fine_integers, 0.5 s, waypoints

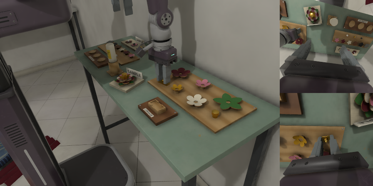R 382 -224 29, -1 0 -100, -19 98 0, 24. L 350 -22 257, 0 0 -100, 0 100 0, 94. Base. Camera -4 -791 423, 37 75 -55, 86 -50 -11
38184,-22437,2916,3009,-31175,-63,2400,34951,-2235,25669,-4,-31403,-22,9400,0,0,0

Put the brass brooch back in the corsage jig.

38227,-22411,2879,3009,-31167,-76,0,34972,-2227,25658,-4,-31411,-10,9400,-7,-4,-2
